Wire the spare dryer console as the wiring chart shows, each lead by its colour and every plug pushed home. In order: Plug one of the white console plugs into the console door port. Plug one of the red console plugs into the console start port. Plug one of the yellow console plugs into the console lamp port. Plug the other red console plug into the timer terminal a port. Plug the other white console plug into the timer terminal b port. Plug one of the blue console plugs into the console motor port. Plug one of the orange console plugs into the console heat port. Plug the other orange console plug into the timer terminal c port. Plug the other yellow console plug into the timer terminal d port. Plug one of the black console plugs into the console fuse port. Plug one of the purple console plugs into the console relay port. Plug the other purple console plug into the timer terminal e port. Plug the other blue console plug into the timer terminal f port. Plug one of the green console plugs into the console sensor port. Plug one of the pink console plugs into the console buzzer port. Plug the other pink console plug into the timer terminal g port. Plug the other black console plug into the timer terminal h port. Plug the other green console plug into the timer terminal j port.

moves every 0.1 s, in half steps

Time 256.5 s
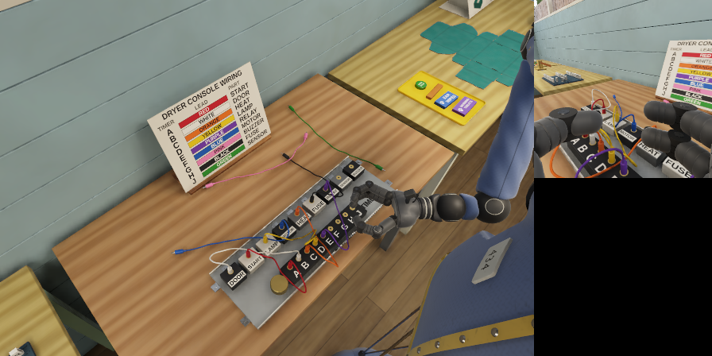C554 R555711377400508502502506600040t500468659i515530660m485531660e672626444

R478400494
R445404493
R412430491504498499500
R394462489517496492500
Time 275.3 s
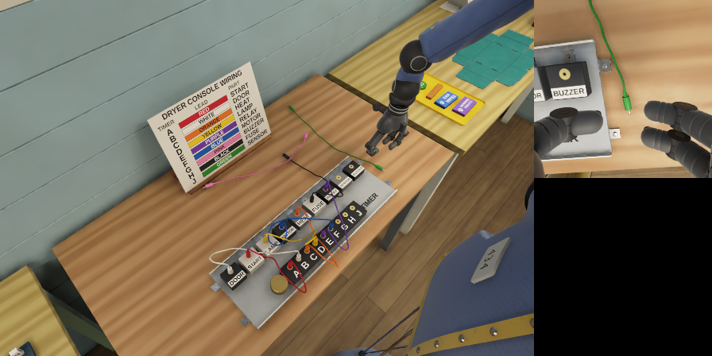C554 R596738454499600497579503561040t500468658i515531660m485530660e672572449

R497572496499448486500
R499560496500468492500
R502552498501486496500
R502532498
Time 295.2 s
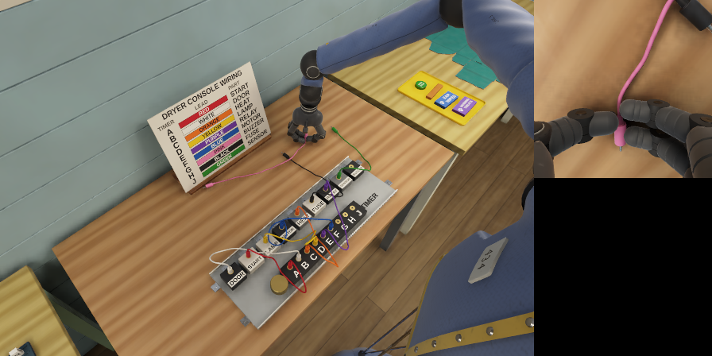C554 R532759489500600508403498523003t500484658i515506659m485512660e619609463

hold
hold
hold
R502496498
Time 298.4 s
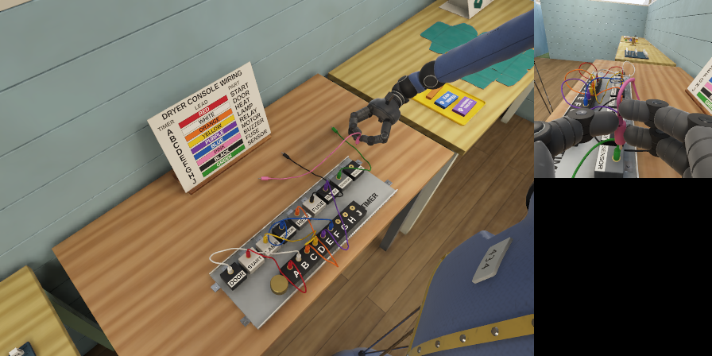C554 R570713447430523432430498571002t500484659i515505660m485512661e684595443

R502504500498500500500
R502504500498502500500
R501504496
R501502496498500502500
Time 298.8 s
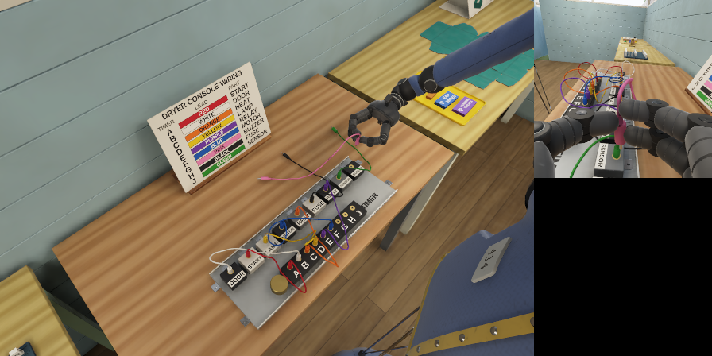C554 R570714447429522432431498572002t500484659i515505660m485512661e682596445

R501502496496500503500
R502502498
R502502498498500500500
R501502496498500500500
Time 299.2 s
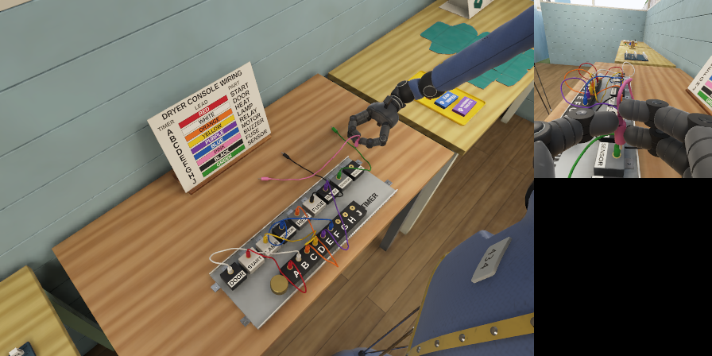C554 R570716448430519432430499572002t500484659i515505660m485512661e677597447

R499502496498502500500
R502500498498502500500
R503498493
R502498491498500502500
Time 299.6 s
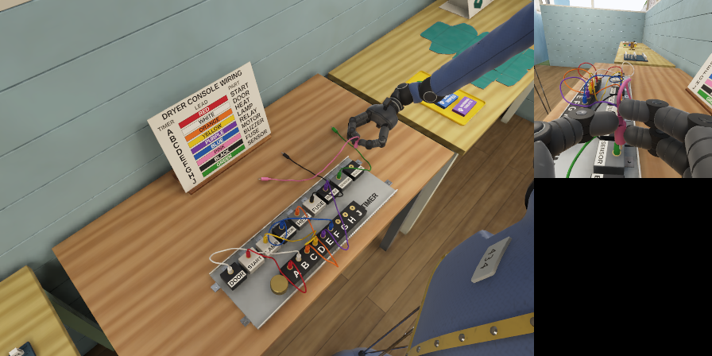C554 R570718448429518432431500572002t500484659i515505660m485512661e673598449

R503498493496500503500
R501498494
R499498494498500500500
R499498494498500500500
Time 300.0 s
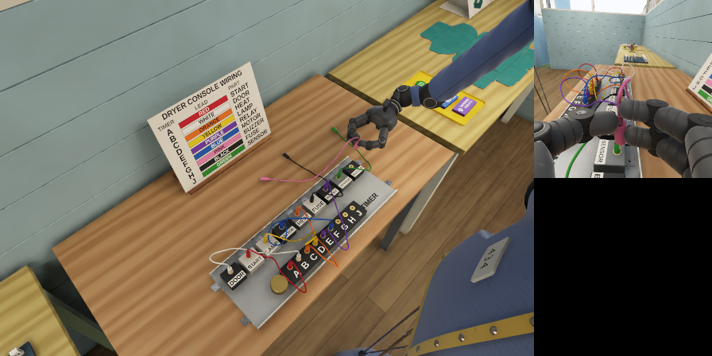C554 R570720448429516431430501572002t500484659i515505660m485512661e667601452

R500500492
R502500491498500502500
R500500492496500503500
R498502490
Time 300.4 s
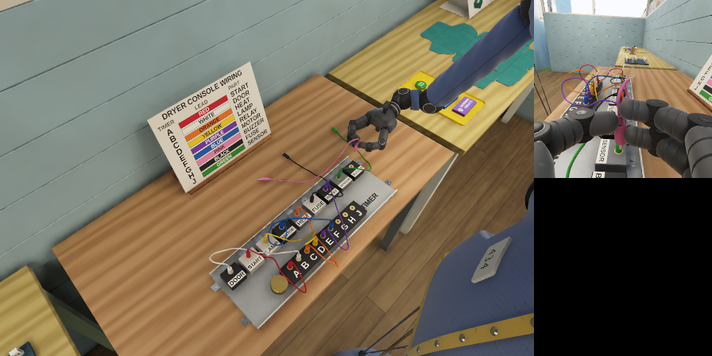C554 R570722448429514431430501572002t500484659i515505660m485512661e663604453

R496502493496500501500e490532500
R498502492e499532496
R502504491498502500500e505532493
R501502496498502502500e503534493
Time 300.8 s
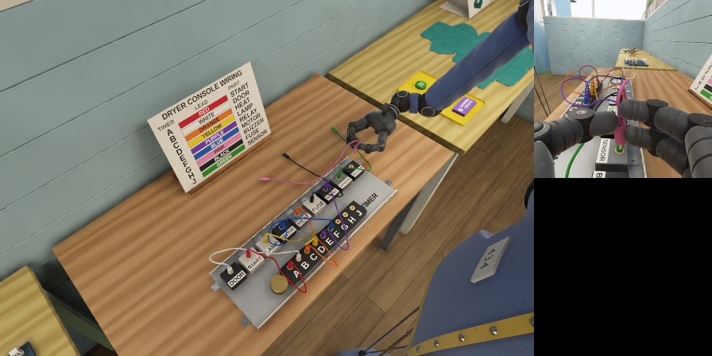C554 R570723448429512431431502572002t500484659i515505660m485512661e663608453

R502502498e503536493
R499508496498500500500e499538494
R499510496e499536494
R499512494e497538495
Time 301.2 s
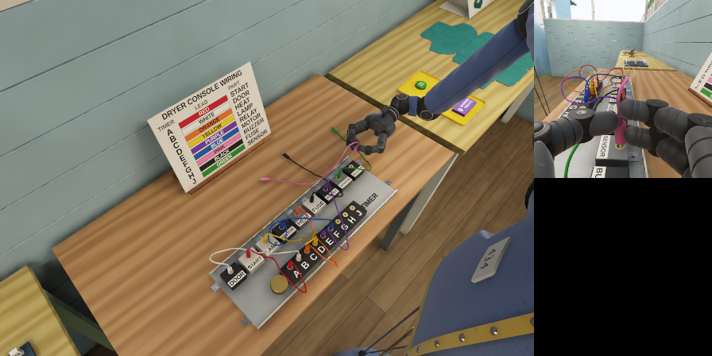C554 R571726448429511431430503572002t500484659i515505660m485512661e664613451

R499512494498500500500e500538492
R499510496e500538492
R499512496e500540492
R497512496e504542489
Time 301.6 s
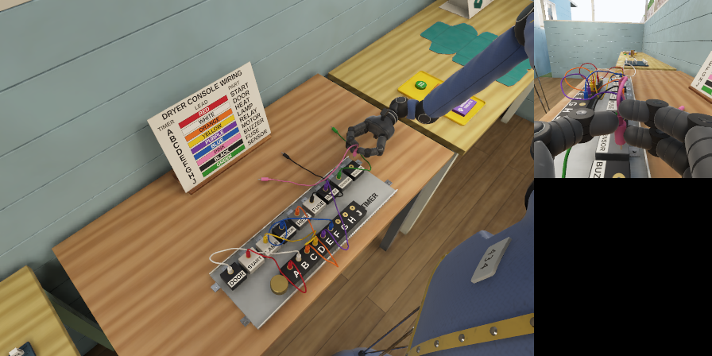C554 R571730448429510430430504572002t500484659i515505660m485512661e665617450

R499512494498500502500e505542487
R501512494
R499514496
R498512498500502500500
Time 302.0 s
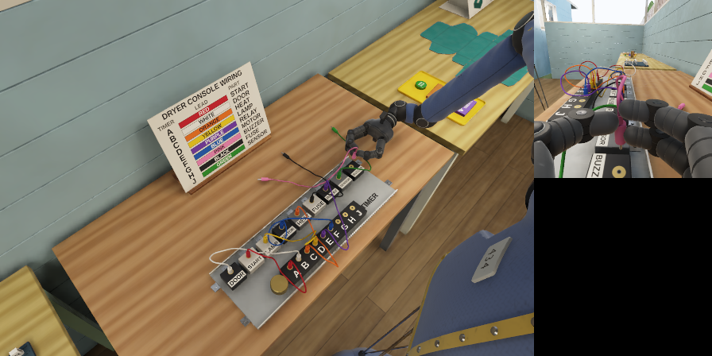C554 R571733448429509430430503572002t500484659i515505660m485512661e665623448

R497522495
R497530495e505554483
R499524494e509548482
Re506530489
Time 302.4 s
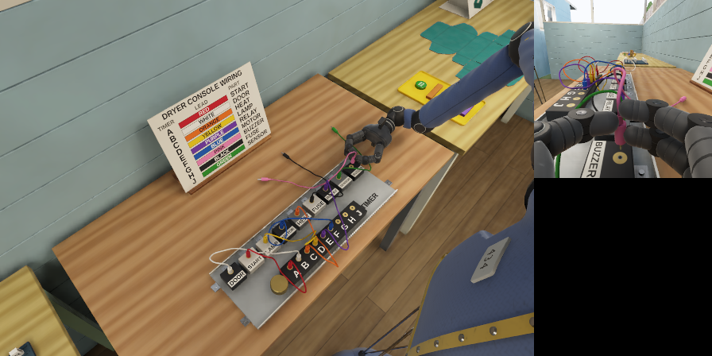C554 R571739448428508431431504572002t500484659i515505660m485512661e666629446

R499496496500500500500
hold
R497496496
hold
hold
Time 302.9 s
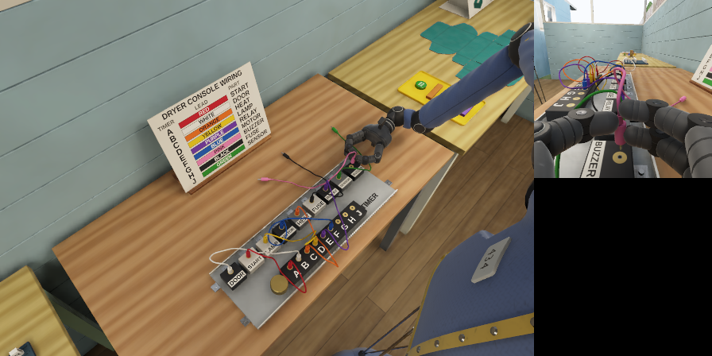C554 R571739448428508431431504572002t500484659i515505660m485512661e666630446

hold
R497496495
hold
R497494495
hold
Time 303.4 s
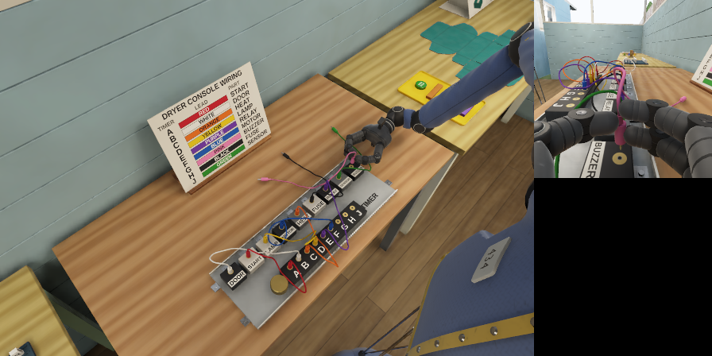C554 R571739448428508431431504572002t500484659i515505660m485512661e666629446

hold
R497498496502500498500
R500498498503498493500
R502500500504498491500
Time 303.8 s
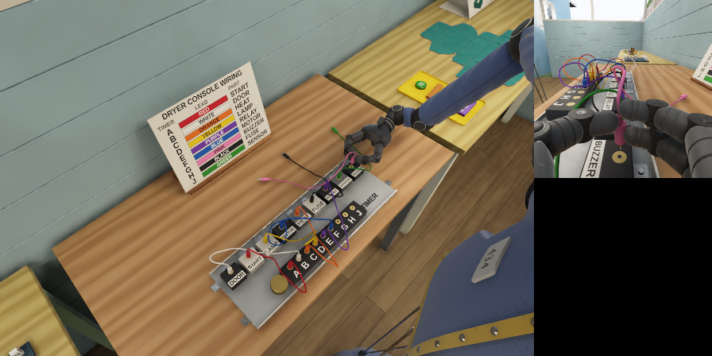C554 R571739448429511430430505572002t500484659i515505660m485512661e665627447

R504500499
Re505504497
R501500496
R499504496
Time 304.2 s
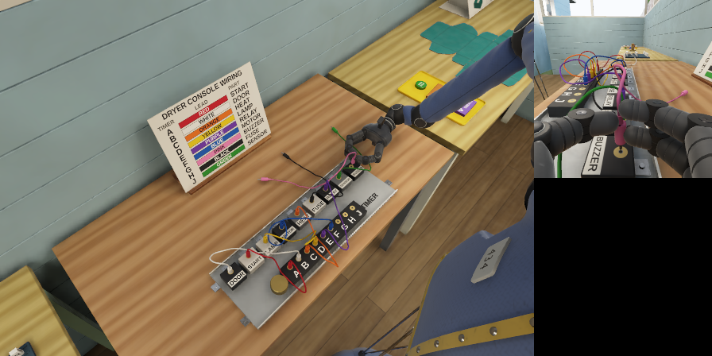C554 R571740448429512430430506572002t500484659i515505660m485512661e666624448

R497504495e503518493
R496504493e505516493
R499504494e505516493
R499504496
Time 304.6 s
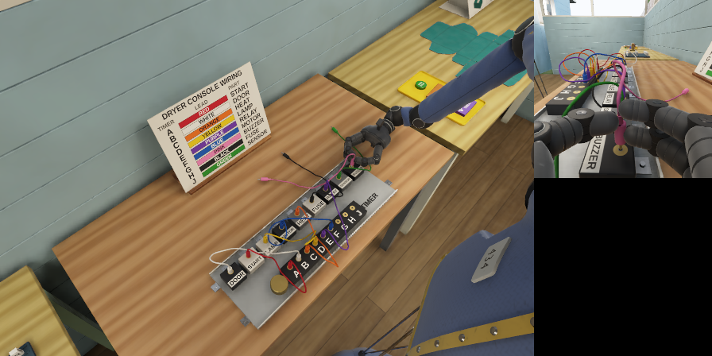C554 R571742448429512430430506571002t500484659i515505660m485512661e667626447

R502504498
R500502498
hold
hold
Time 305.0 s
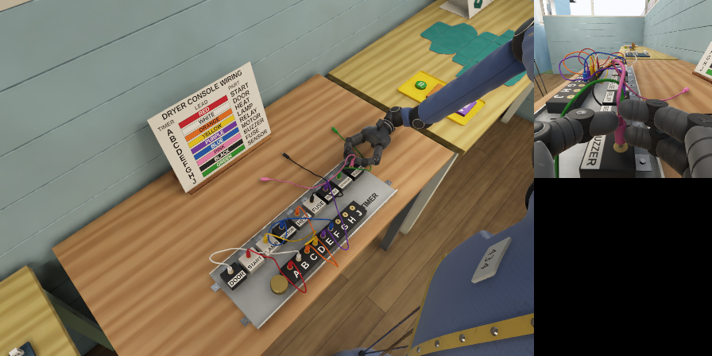C554 R571742448429512430430506571002t500484659i515505660m485512662e667626447

R499504496t500508496i500495497m500491495
R499508496t500512493i500492495m500488493
R499510496t500514492i500491494m500486492e506522491
R500508498i500491494
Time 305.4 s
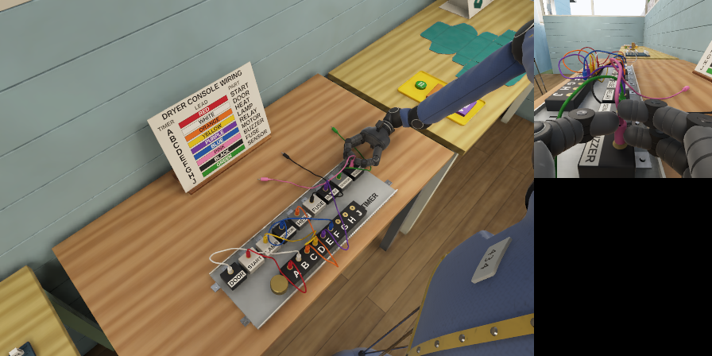C554 R571744448429512430430506571001t500485659i515503659m485512661e667628446

R502510498
R499512496t500514492
hold
R500506498
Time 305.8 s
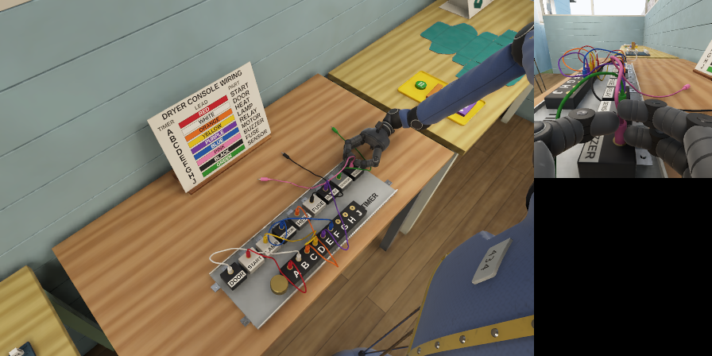C554 R571745448429513430430506571000t500485659i515503659m485512661e667629446

hold
hold
R502506498
R502508498
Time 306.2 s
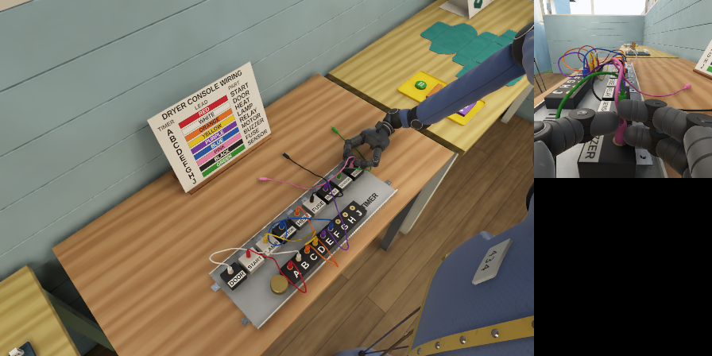C554 R571745448430513430430506571000t500485659i515503659m485512661e667629446

hold
hold
R502504498t500511493i500494496m500489494
R502502498t500501497i500507499m500501497
R500498498t500488499i500516500m500510498
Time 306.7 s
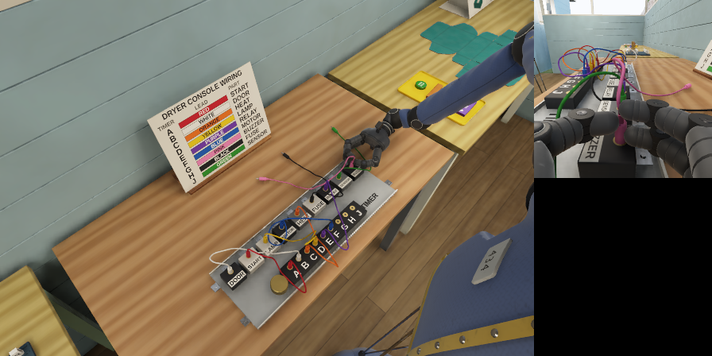C554 R571745448429513430430506572004t500484658i515507659m485513660e667629446

R500496498t500483501i500521500m500517499
Rt500484502i500518501m500517500
Rt500492502i500514501m500511501
Rt500498501
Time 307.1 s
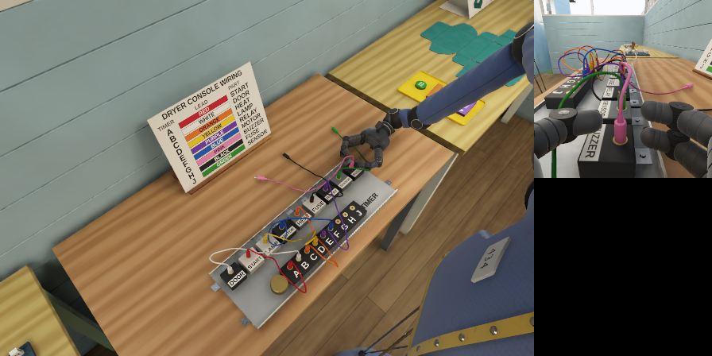C554 R571745448429512430430506572040t500467660i515528660m485530660e667628446

R499494496m500501500
Rt500501499i500501500
hold
hold
hold
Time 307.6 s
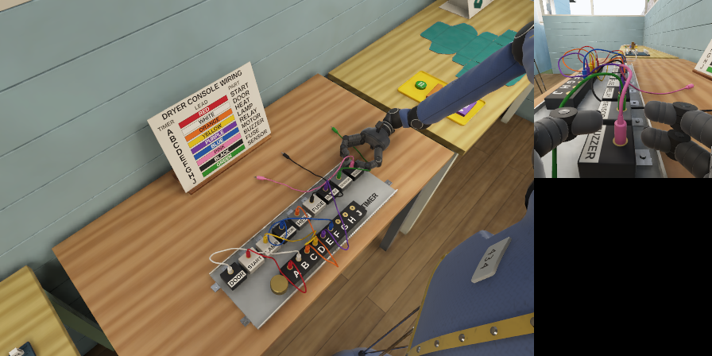C554 R571745448429512430430506572040t500468659i515531660m485530660e667628446

Re490516500
hold
Re484520501
hold
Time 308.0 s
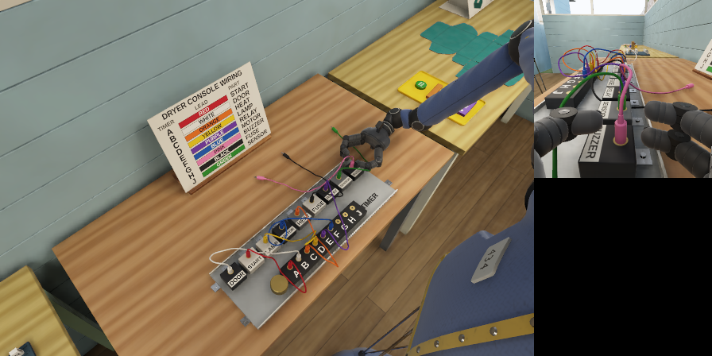C554 R571745448429513430430506572040t500468659i515531660m485530660e665628447

Re482526500
R501498496500500500500e478526500
Re479530498
hold
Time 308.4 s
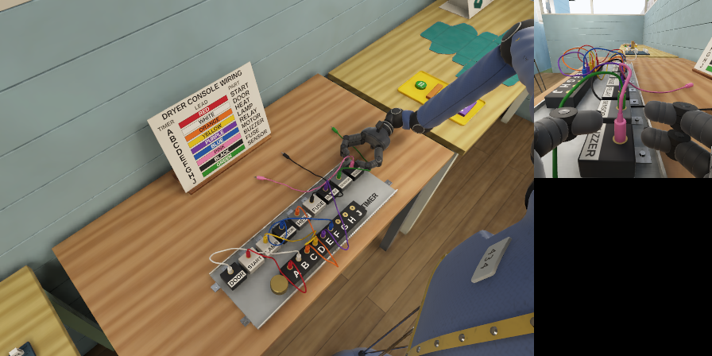C554 R571745449429513430430506572040t500468659i515531660m485530660e661630448

R511486504
R526472517
R531442522506500501500e534464497
R524414518513498503500
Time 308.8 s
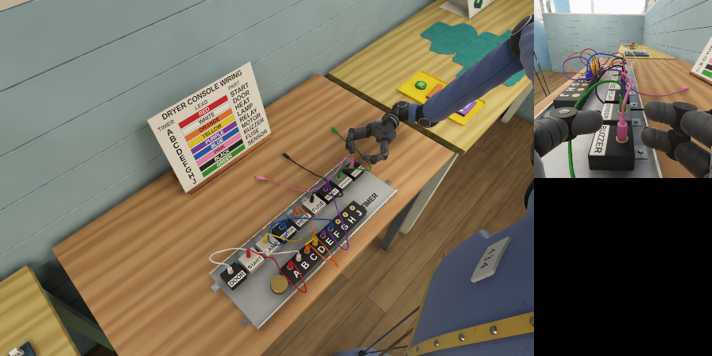C554 R576737453429514431431503572040t500468659i515531660m485530660e665625448

R512414508515498503500
R504438497513498503500
R499456494511498504500
R499462496513498502500
